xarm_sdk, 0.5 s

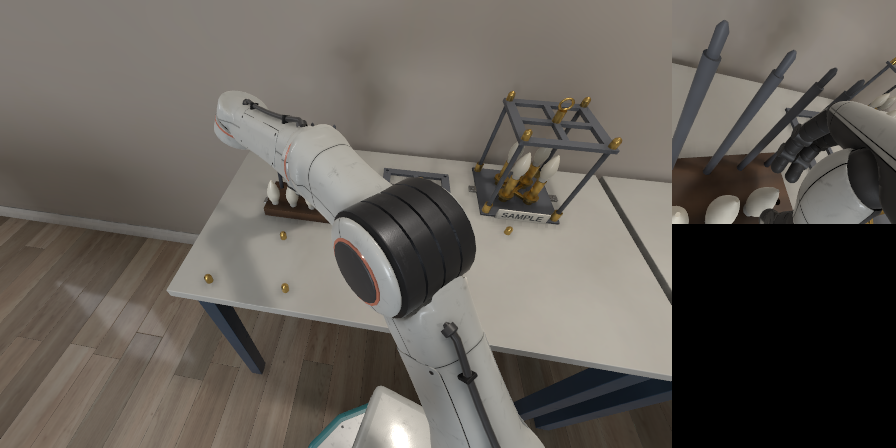R 523 529 945, 5 -2 -100, 91 -40 5, 44, tips 21 34 177, 34 99 178, 9 99 178, -14 57 94, -30 55 85. Base. Head 27 49. Camera 10 194 1487, 58 29 -76, 45 -89 0
arm.set_servo_cartesian([522.7, 529.0, 944.6, 176.9, 0.0, 66.4])
arm.set_gripper_position(274)
arm.move_thumb(21.5, 34.0, 176.5)
arm.move_index(34.1, 99.3, 178.1)
arm.move_middle(9.1, 99.2, 177.8)
arm.move_ring(-14.1, 56.7, 93.7)
arm.move_little(-30.2, 55.4, 84.6)
base.move(0.0, 0.0, 0.0)
head.move(26.6, 49.3)

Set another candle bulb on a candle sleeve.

arm.set_servo_cartesian([522.9, 529.1, 907.3, 176.8, 0.0, 66.4])
arm.move_thumb(20.8, 34.1, 176.5)
arm.move_middle(9.2, 98.7, 177.8)
arm.move_ring(-14.2, 56.7, 93.6)
arm.move_little(-29.7, 55.4, 84.5)
